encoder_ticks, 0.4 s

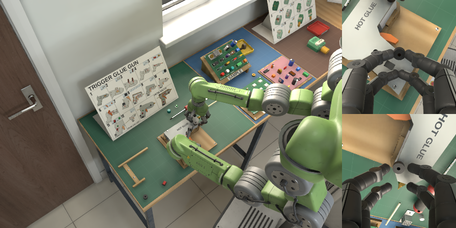R joints -16 -2 64 24 29 -105 40, 527 -88 814, 1 -7 -100, 99 16 0, 27, tips 19 -21 146, 18 22 146, -18 21 146, -18 -21 146. L joints -2 -32 79 35 58 -88 35, 472 57 815, 14 -51 -85, -97 -25 -1, 13, tips 18 15 146, 18 -15 146, -18 -6 142, -18 6 142. Torso joints 751. Base. Camera 122 643 2009, 36 -46 -81, -80 -61 0
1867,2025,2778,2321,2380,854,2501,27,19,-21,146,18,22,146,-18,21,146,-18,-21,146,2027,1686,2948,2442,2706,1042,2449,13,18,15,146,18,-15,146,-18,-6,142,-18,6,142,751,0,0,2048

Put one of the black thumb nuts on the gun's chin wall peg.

1867,2032,2719,2400,2387,871,1878,27,19,-22,146,18,22,146,-18,22,146,-18,-21,146,2028,1689,2943,2439,2707,1045,2445,0,18,5,142,18,-1,141,-18,-2,141,-18,1,141,751,0,0,2048
